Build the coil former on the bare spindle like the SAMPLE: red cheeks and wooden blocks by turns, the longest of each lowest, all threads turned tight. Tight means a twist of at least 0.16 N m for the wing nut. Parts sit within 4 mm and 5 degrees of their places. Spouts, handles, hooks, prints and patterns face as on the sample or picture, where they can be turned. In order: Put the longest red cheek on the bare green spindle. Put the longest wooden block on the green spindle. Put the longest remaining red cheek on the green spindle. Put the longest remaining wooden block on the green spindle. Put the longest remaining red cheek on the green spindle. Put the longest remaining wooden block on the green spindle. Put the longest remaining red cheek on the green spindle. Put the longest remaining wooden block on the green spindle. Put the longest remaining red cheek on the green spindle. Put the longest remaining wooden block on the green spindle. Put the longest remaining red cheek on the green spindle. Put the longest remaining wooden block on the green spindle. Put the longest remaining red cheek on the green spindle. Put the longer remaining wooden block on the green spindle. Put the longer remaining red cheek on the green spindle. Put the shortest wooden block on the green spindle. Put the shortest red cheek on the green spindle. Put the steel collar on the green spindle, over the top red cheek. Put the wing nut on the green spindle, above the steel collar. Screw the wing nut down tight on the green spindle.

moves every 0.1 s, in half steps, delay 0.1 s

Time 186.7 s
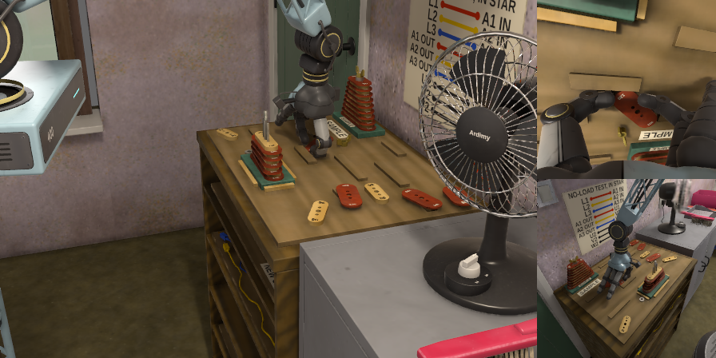C525 R520656631494599514464485592035t500470658i530625657m500528660r470623658e474498568

hold
hold
hold
R500494500498504500500m500501500
R500486500498510500500t500496500m500504500
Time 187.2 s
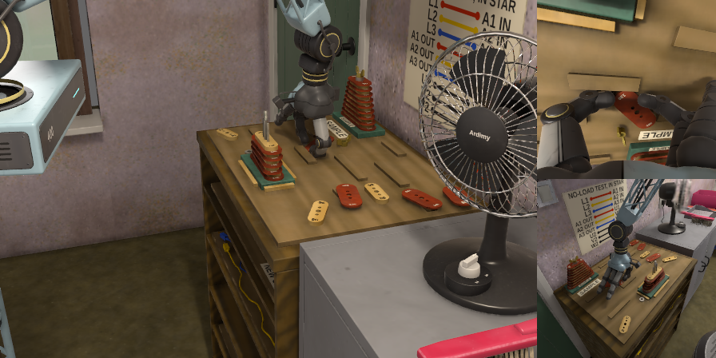C525 R520657631494599514464485592035t500470658i530625657m500528660r470623658e474497568

R500480502498524500500t500494500m500506500
R501480502498536500500t500495500
R501484502498546500500
R501488502498552500500
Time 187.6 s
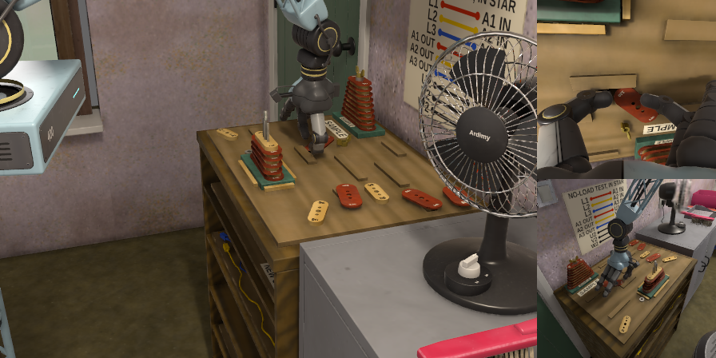C525 R521653631496599513479487597044t500465658i530625657m500533660r470623658e470495571

R501492502498556500500
R503492503496556501500
R501494502496554501500
R501494502496554499500
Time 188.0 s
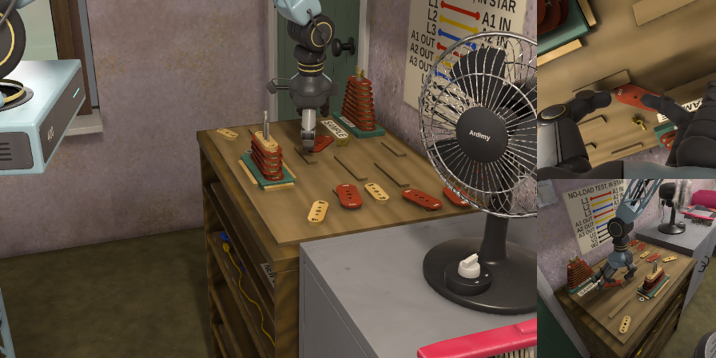C525 R521651632501599511522489597046t500465658i530625657m500534660r470623658e462493579

R501494502496554499500
R501494504498554501500
R501498504498554501500
R503498503498554501500
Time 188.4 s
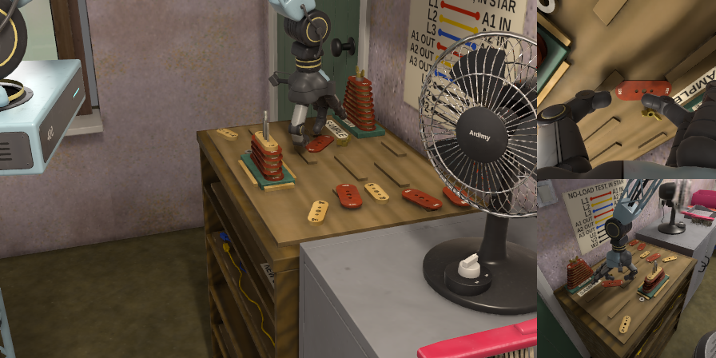C525 R522650632504600507557492581046t500465658i530625657m500534660r470623658e455493586

R503496503498554501500
R503498503498554501500e464516538
R501500502498554501500
R501498504498554501500
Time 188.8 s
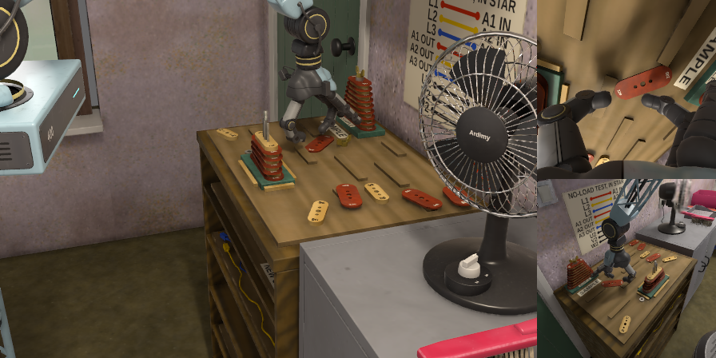C525 R522650633505600504584494553046t500465658i530625657m500534660r470623658e448497593

R503498503498554501500
R504500501499554504500
R501500502499556504500
R503498503500556502500
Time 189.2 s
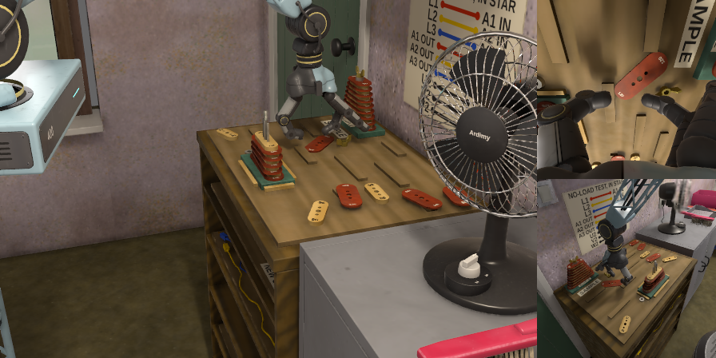C525 R523650633504600500598496517046t500465658i530625657m500534660r470623658e444500598

R501498502500554502500
R501500502500554502500
R504500501501552502500e485522519
R503500503501548502500
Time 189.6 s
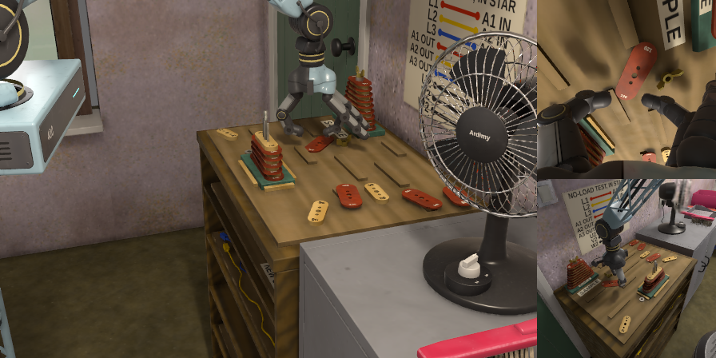C525 R523650634502600499598497482046t500465658i530625657m500534660r470623658e441503601

R505500503500540502500
R507502504500530502500
R508506508500516500500
R510510511
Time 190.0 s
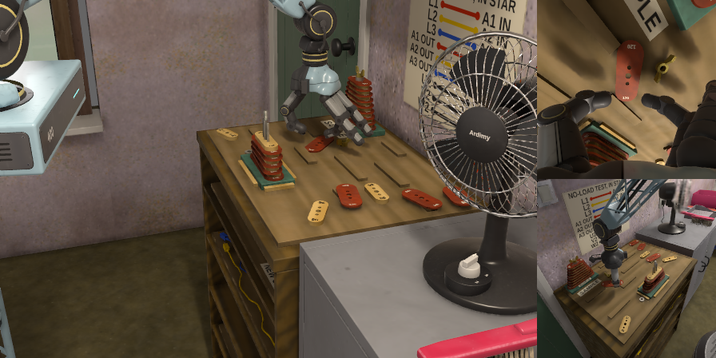C525 R524650635500600498589499454046t500465658i530625657m500534660r470623658e440507604

R508506508
hold
hold
hold
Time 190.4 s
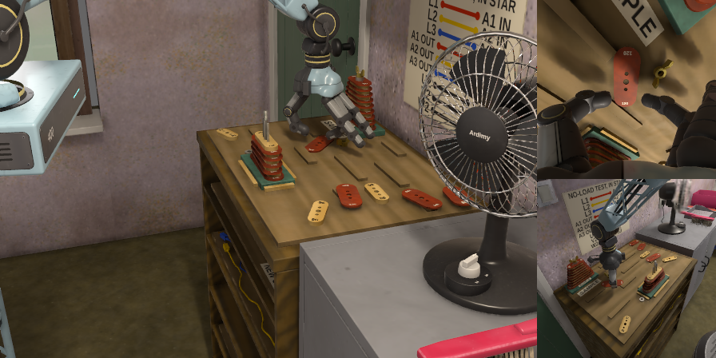C525 R526651636501600498588498452046t500465658i530625657m500534660r470623658e440510604

R500506500
R500512500502500500500
R500520500
R500526498
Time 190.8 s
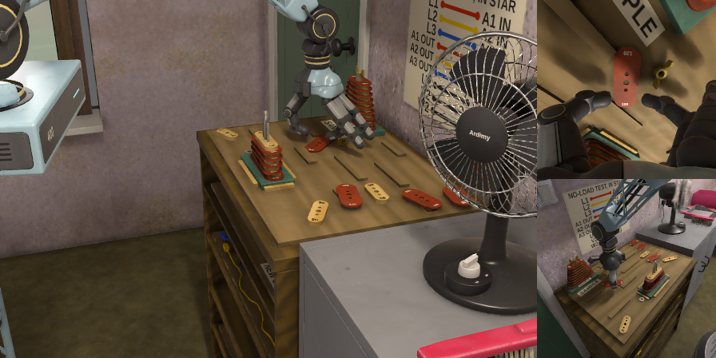C525 R526653636501600499588499452046t500465658i530625657m500534660r470623658e441511604

R500526498
R500522498
R500512500
R500508500m500498500
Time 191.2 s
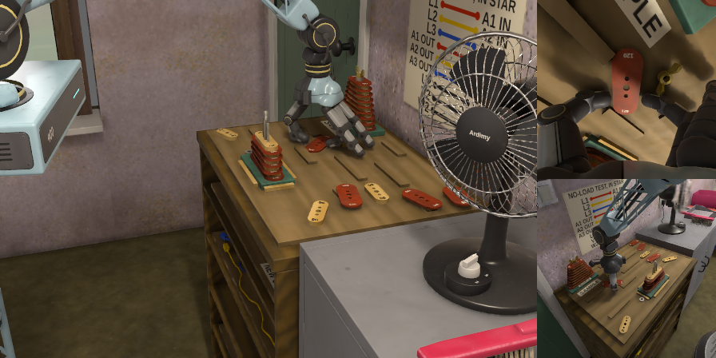C525 R526657636500600499588499452046t500465658i530625657m500534660r470623658e442513605

Rt500503500m500494500
R500504498t500507500m500491500
R503502497t500510500m500495500
R505500495t500506500m500495500
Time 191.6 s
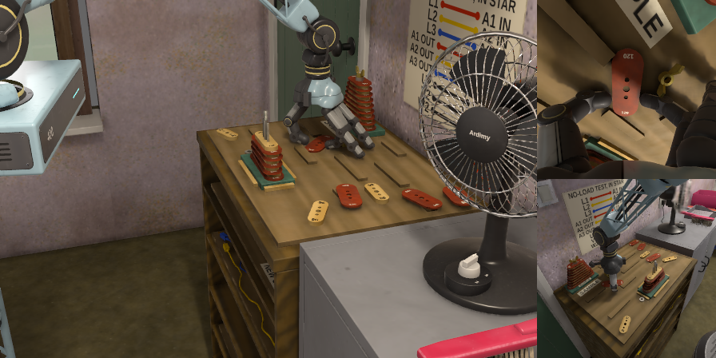C525 R526658636500600499588499452038t500467658i530625657m500528660r470623658e443514605

Rt500499500m500499500
Rt500500499i500497502m500494498r500499500
Rt500502498i500493506m500494497r500497503
Rt500503499i500493506m500494498r500496504
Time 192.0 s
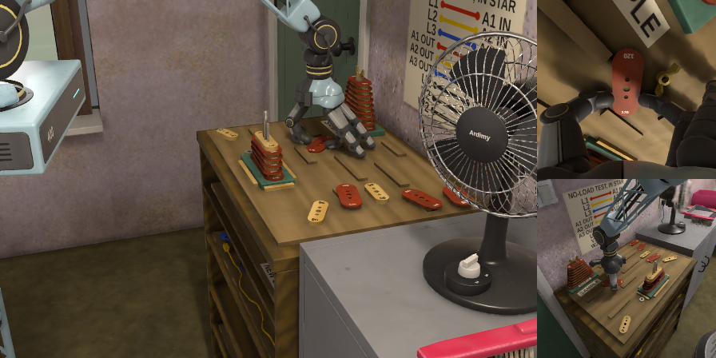C525 R526658636500600499588499452037t500468658i530624657m500528660r470623659e443514604

Ri500493505r500497502
R500498500t500504499i500492506r500496503
R500494500t500505498i500492506m500493498r500496503
R498488500i500492505m500492497r500496503
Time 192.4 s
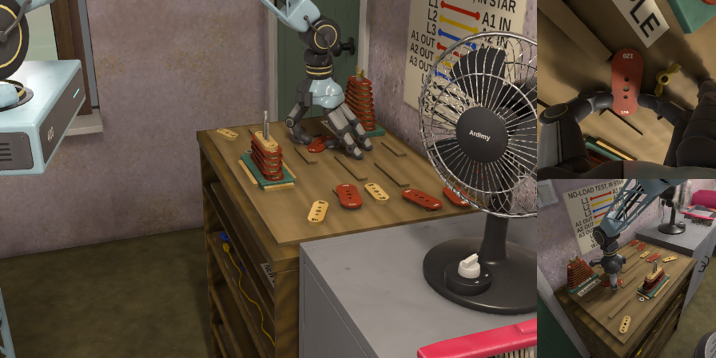C525 R527657636501600499588499452036t500468658i530616664m500527660r470616664e443514604

R498484500t500506498i500492505m500491497r500496503
R500480500i500492505r500497502
R500478500i500492505
R500480498i500492505r500499500
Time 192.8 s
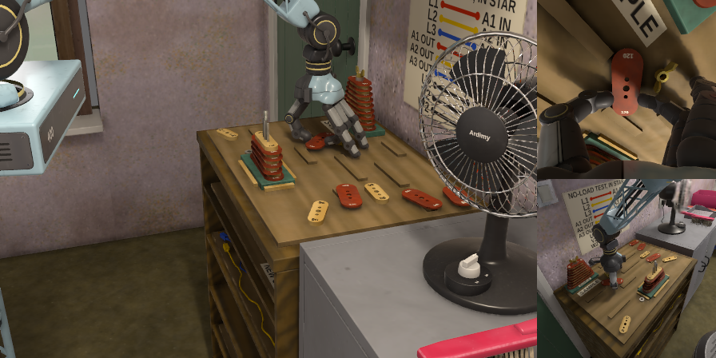C525 R526654636501600499588499452036t500468658i530605671m500527660r470608670e442511604

R500484498i500492504
hold
R500496500
Ri500497501
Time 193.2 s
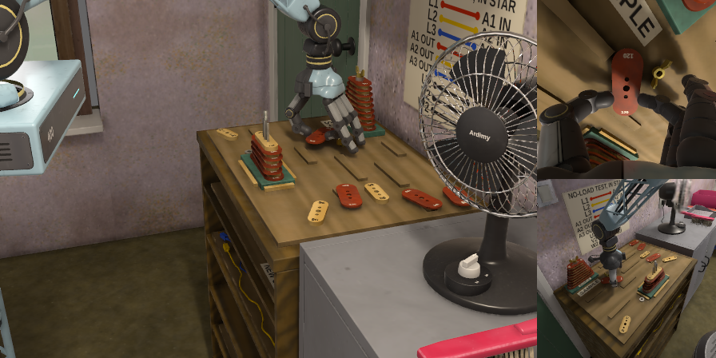C525 R526652636501600499588499452036t500468658i530597675m500527660r470603674e442509603

R500498500
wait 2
R500488500
R499474498
R494452492500496500500
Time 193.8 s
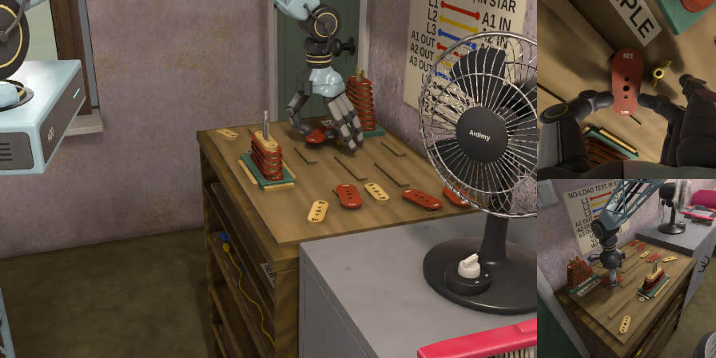C525 R526650636500600499588499452036t500468658i530594676m500527660r470602674e442509603

R488438483500490500500e476448488
R475424467500482500500
R463420451500474500500
R455420439500466500500
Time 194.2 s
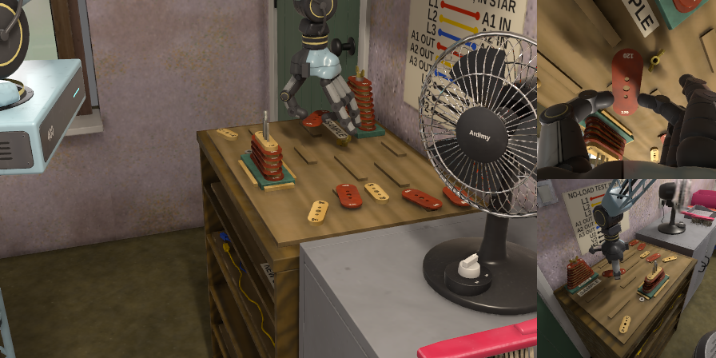C525 R522635630501600500593499463036t500468658i530594676m500527660r470602674e436493598

R453424434500464500500
R451430434498464501500
R449436434498462501500
R449444432498462501500
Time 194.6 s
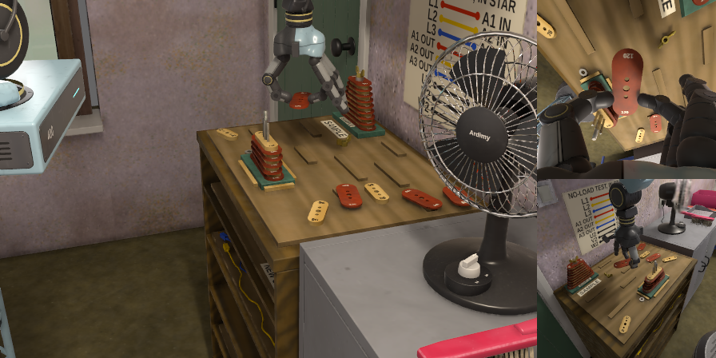C525 R512620617502600500599498488036t500468658i530594676m500527660r470602674e430473586

R450452430500462502500e471430441
R451470432500462502500
R451490434498464501500
R457512442498468501500
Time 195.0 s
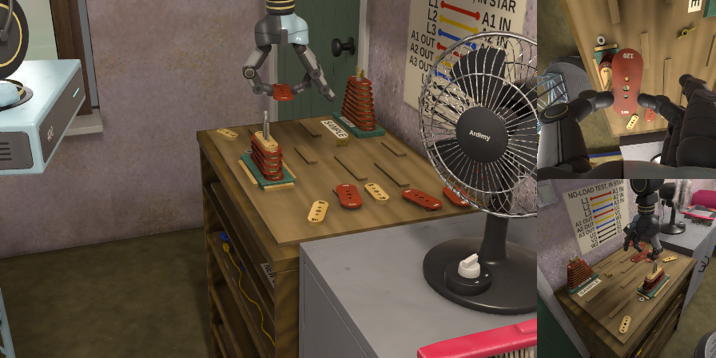C525 R502614603501600501599498515036t500468658i530594676m500527660r470602674e425461574

R465524452500472500500
R475528467500482500500
R486520480500490502500
R494512490
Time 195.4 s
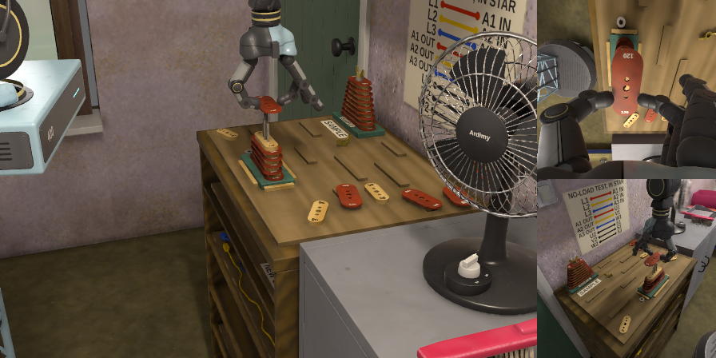C525 R496618596501600501596499529036t500468658i530594676m500527660r470602674e427458570

hold
R500500500500500500500
hold
hold
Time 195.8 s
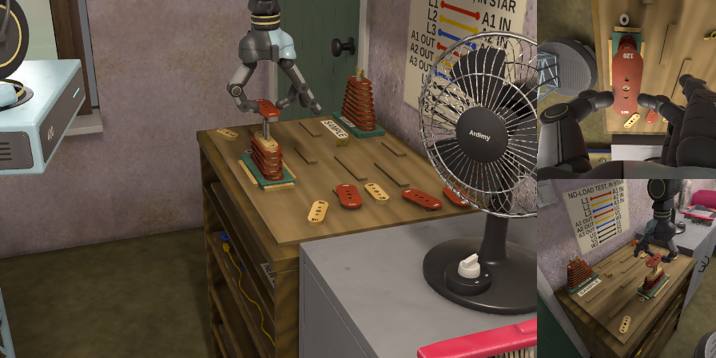C525 R496619595501600501595499530036t500468658i530594676m500527660r470602674e428458570

R500502500
R500504500500500498500
R500508500
R500510500
R500512500
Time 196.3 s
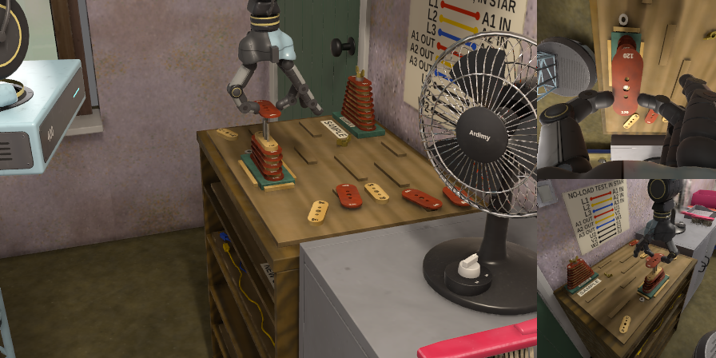C525 R496620595501600501595498530036t500468658i530594676m500527660r470602674e428459571

R500512500
R498512500
R498512500
R500512500
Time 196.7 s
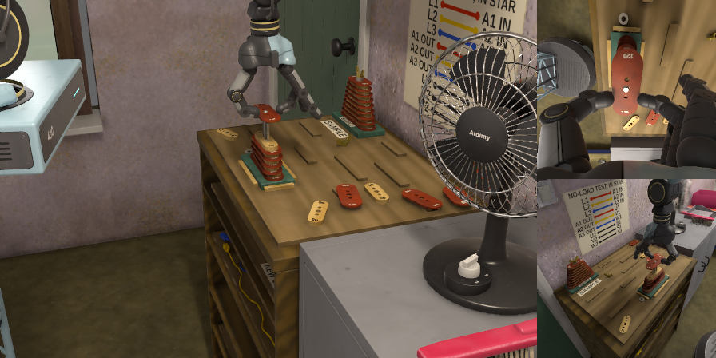C525 R496622595501600501595498530036t500468658i530594676m500527660r470602674e429460571

R500512500
R500512500
R500512500
R500508500
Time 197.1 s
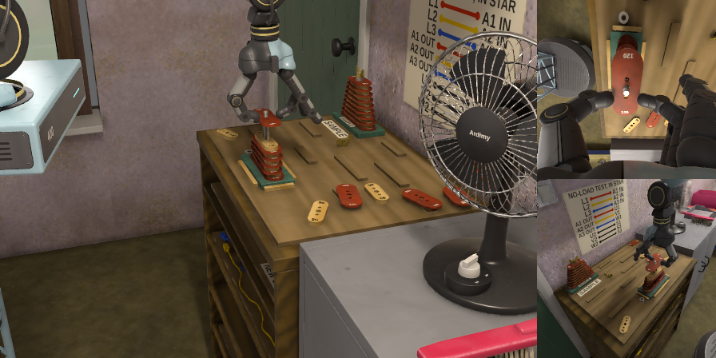C525 R496625595501600501595498530036t500468658i530594676m500527660r470602674e431462572

R500504500
R500500500
hold
hold
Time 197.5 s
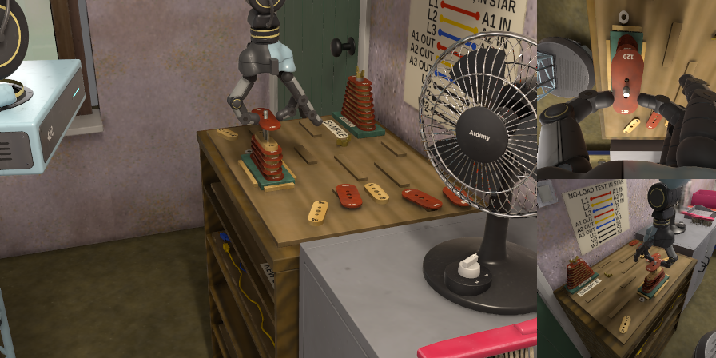C525 R496626595501600501595498530036t500468658i530594676m500527660r470602674e431462572

hold
hold
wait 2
R500498500
R500496500
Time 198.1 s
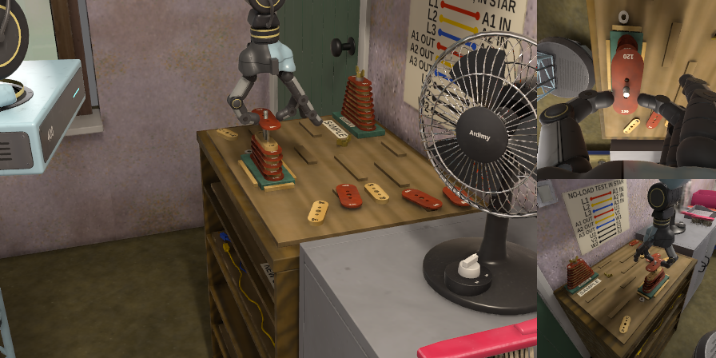C525 R496626595501600501595498530036t500468658i530594676m500527660r470602674e431462572

R500496500494500499500
R500498500488500497500
R498502501488500497500
R500506500
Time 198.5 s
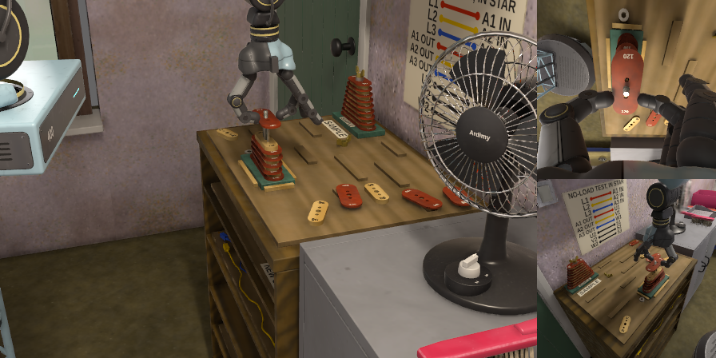C525 R496625595503600496595499530036t500468658i530594676m500527660r470602674e427463576

hold
hold
hold
R498506500496500499500
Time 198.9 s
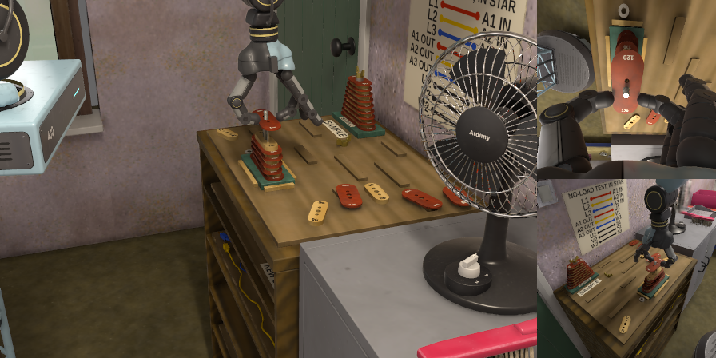C525 R496626595503600495595499530036t500468658i530594676m500527660r470602674e427464577

R500514500494500499500
R500528502494500499500
R500538502494500499500
R500540500
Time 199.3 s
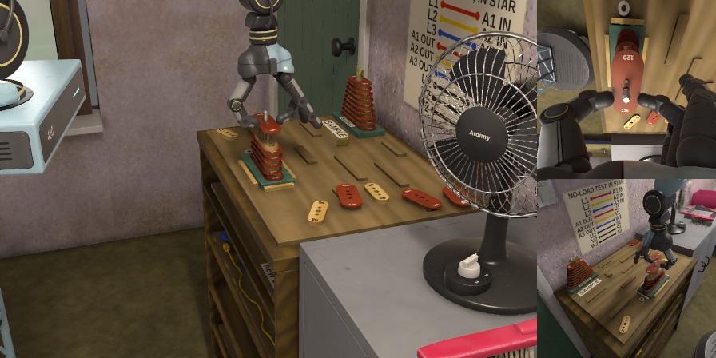C525 R496630595504600491595499530036t500468658i530594676m500527660r470602674e427468582

R500534502
R500522500
R498512500t500504498m500494498r500505497
R498506500t500501499m500498499r500502499
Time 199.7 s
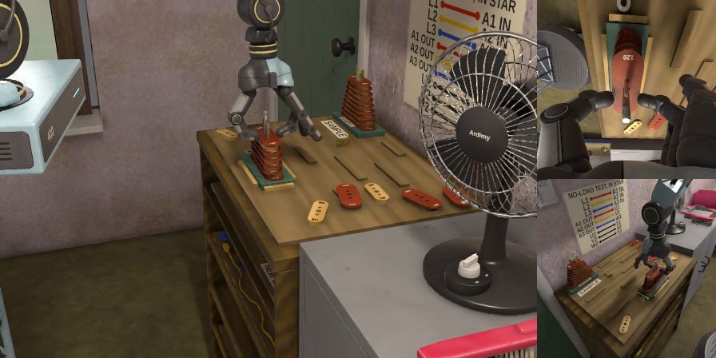C525 R496636595504599490595499530036t500468658i530594676m500527660r470602674e429471584

Rt500499500m500501500r500501500
Rr500499501
Rt500498500m500502500
hold
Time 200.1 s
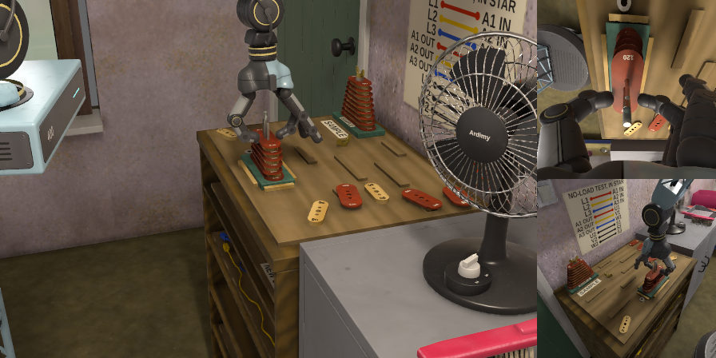C525 R496637595504599490595499530037t500468658i530594676m500528660r470603673e430472584

Rt500496500i500514493m500505500r500509494
Ri500517491m500505500r500512492
Ri500517490r500518487
Rt500499500i500516489r500512491
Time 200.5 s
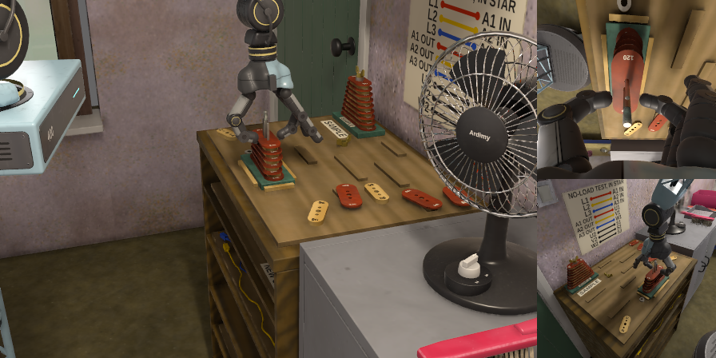C525 R496637595504599490595499530045t500465658i530608670m500533660r470607671e430472584

Ri500514490r500509493
Ri500510492
hold
Ri500502498r500512490
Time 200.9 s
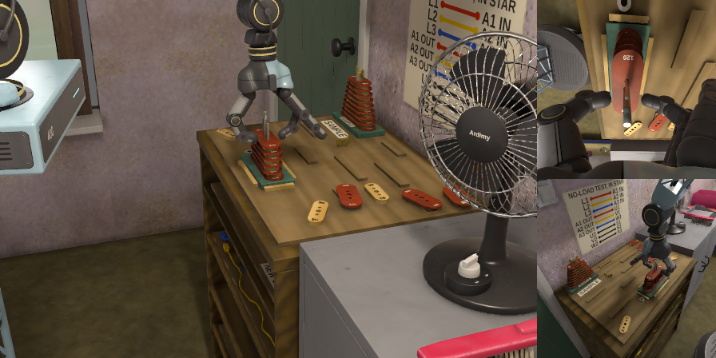C525 R496637595504599490595499530046t500464658i530623659m500534660r470614666e430472584

hold
R500498498i500501499r500509492
R501488496r500503497
R502478490500502500500
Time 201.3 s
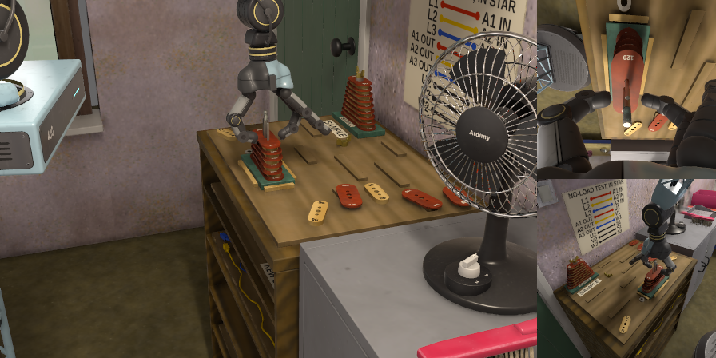C525 R496637595504599490595499530046t500464658i530624658m500534660r470624658e430472584

R504468474500506498500
R508464452502512499500m500498500
R516474428504520499500t500504500m500495500
R525490407507526498500
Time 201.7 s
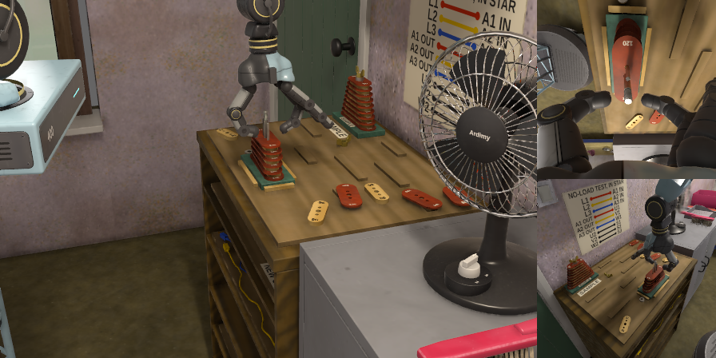C525 R497630589505600491597498524045t500464658i530624657m500533660r470625657e430465578

R531512401507530498500t500503500e548492458
R536528404505530497500m500499499
R541542409505528497500t500503499i500498502m500496498r500498502
R549550413505526497500t500501500i500501500m500499500r500501500
